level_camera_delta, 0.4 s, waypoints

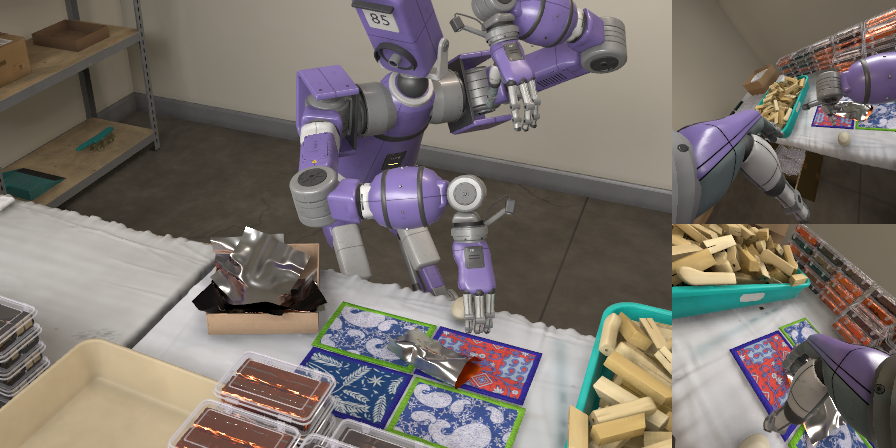R 257 939 1218, 5 99 15, 3 15 -99, 76, tips 14 1 125, 21 93 125, 4 93 125, -13 93 122. L 328 668 1499, 0 100 0, -35 0 94, 96, tips 15 12 123, 21 -106 124, 4 -106 125, -13 -107 122. Camera 1018, -1 52 85, 100 1 0

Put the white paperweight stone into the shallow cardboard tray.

R496496527494450498501t500500500i500500500m500500500 L500500500
